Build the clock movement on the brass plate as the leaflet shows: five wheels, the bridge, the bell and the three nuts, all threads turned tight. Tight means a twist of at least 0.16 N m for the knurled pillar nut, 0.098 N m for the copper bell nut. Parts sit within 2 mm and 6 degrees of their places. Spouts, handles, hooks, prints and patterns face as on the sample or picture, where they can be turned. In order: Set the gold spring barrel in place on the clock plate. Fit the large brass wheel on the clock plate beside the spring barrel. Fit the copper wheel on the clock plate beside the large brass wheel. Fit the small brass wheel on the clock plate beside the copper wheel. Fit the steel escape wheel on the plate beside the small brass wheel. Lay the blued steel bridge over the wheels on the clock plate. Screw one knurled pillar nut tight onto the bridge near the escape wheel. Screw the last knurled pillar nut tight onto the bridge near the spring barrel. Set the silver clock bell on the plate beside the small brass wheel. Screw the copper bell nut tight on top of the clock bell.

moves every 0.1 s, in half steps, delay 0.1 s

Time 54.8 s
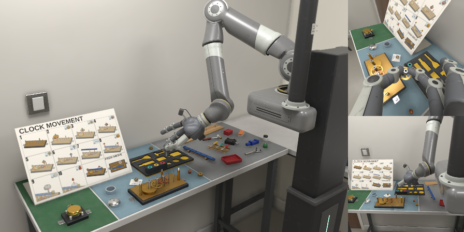C520 R495646564421561499496497600006t500483676i530595677m500513678r470595676e545513605

R508508421500478500500
R506512448500484500500
R504522475497492500500
R502522490
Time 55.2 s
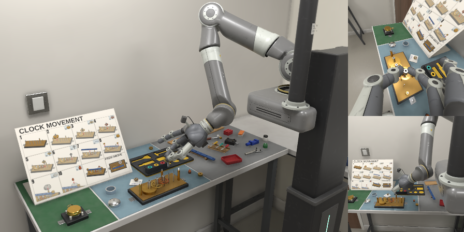C520 R496648546422561487480496598006t500483676i530595677m500513678r470595676e539517599

R500510500
hold
hold
hold
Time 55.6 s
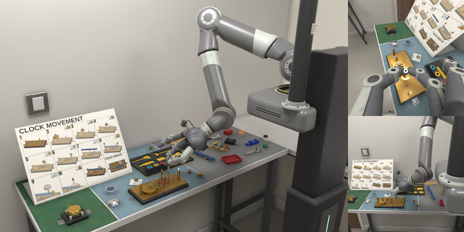C520 R497651545422561485479497598006t500483676i530595677m500513678r470595676e538521600

R500506500501500499500
R499510499503500497500
R499512499
R500512500
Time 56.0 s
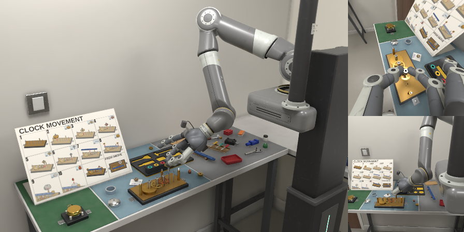C520 R497652545423562486479496598006t500483676i530595677m500513678r470595676e537521599

R501514501
R501520499e490520495
R501532499e486534497
R500542500e484546501
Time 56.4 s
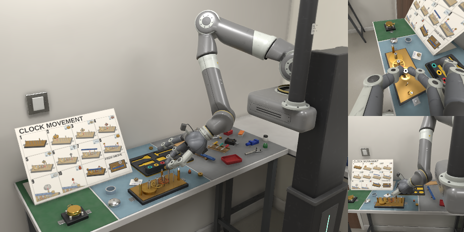C520 R497655545423562486479496598006t500483676i530595677m500513678r470595676e536525599

R500544500
R501538501
R503528500
R500518500
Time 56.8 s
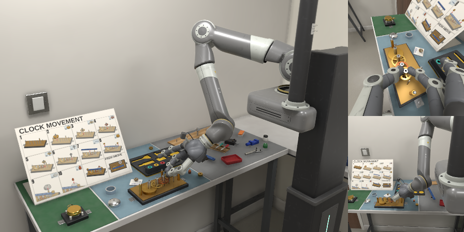C520 R496664545423562486479496598006t500483676i530595677m500513678r470595676e533535599

hold
hold
Rt500511496m500485494
hold
